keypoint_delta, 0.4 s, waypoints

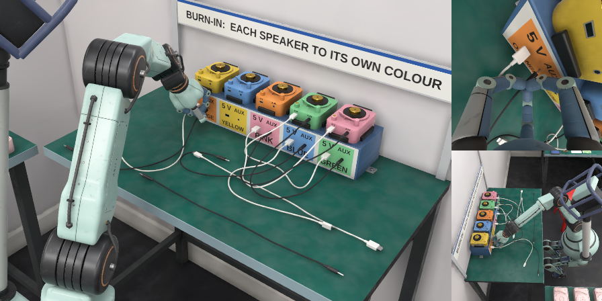R -63 784 1399, 38 82 42, 92 -28 -28, 0, tips 0 -9 133, 6 3 131, -7 6 134. Base. Camera 828, 0 54 84, 100 -1 0

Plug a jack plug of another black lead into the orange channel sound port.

R498506497508487518515483514t500514489i486492487m518488483 B500500500
